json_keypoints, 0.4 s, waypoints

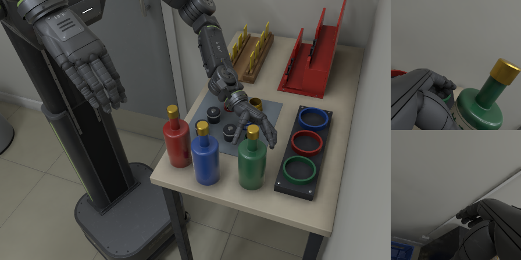R 564 -175 490, 0 0 -100, 100 0 0, 81, tips 13 -10 103, 18 89 104, 3 90 105, -11 90 102, -24 88 86. L 614 147 115, 51 -75 -42, -83 -56 0, 81, tips 13 8 104, 18 -87 105, 3 -87 105, -10 -87 102, -23 -85 87. Base. Camera 984 -358 823, -53 45 -72, 71 69 -9
{"right": {"points": [564.3, -174.8, 609.6, 513.8, -174.8, 489.7, 614.4, -174.9, 489.5], "thumb": [12.5, -10.4, 103.3], "index": [17.8, 89.0, 104.3], "middle": [3.3, 89.6, 105.3], "ring": [-10.5, 89.9, 102.2], "little": [-23.7, 87.8, 85.8]}, "left": {"points": [553.0, 236.7, 165.4, 572.2, 118.4, 114.6, 655.6, 174.6, 114.8], "thumb": [12.6, 7.9, 104.0], "index": [17.7, -87.0, 104.9], "middle": [3.4, -87.0, 105.5], "ring": [-10.5, -87.3, 102.2], "little": [-23.5, -85.5, 87.1]}, "base": [0.0, 0.0, 0.000]}

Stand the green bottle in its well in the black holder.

{"right": {"points": [563.8, -175.3, 609.8, 513.3, -175.2, 489.8, 613.9, -175.3, 489.7]}, "left": {"points": [569.8, 210.7, 151.2, 589.3, 92.6, 100.2, 672.5, 149.2, 100.3], "thumb": [12.7, 8.1, 104.4], "index": [17.7, -87.2, 105.3], "middle": [3.3, -87.0, 105.8], "ring": [-10.5, -87.1, 102.1], "little": [-23.6, -85.9, 86.7]}, "base": [-0.4, 0.4, 0.000]}
